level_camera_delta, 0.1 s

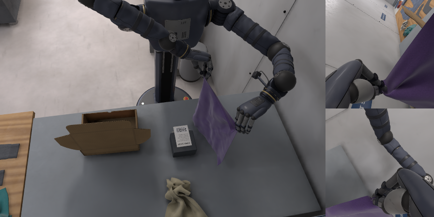R 197 790 616, 33 84 -44, 93 -22 29, 0, tips 16 42 125, 22 50 126, 5 50 127, -12 48 122, -28 49 109. L 305 789 373, -17 87 -46, 88 34 32, 0, tips 11 -51 123, 22 -49 125, 1 -51 126, -12 -47 121, -28 -49 109. Base. Camera 1196, 2 87 49, 100 -3 0

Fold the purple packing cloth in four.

R500500500500500500500t504534482i496480490m500488493r500500500l500500500 L500500500500500500500t509469483i497520491m503512494r500500500l500500500 B500500500
